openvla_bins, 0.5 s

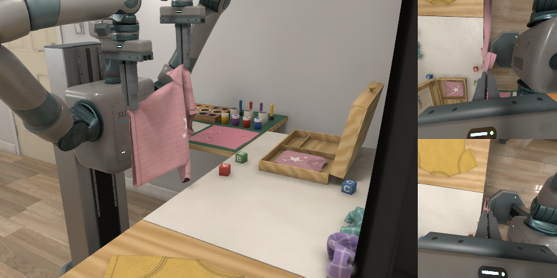R -202 -89 954, 1 94 34, -85 -17 49, 3. L -76 -234 1128, 1 94 34, -93 -11 34, 5. Base. Camera 549, -1 -94 -33

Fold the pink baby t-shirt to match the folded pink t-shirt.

128 159 138 128 128 128 1 129 157 139 127 132 129 12 128 128 128
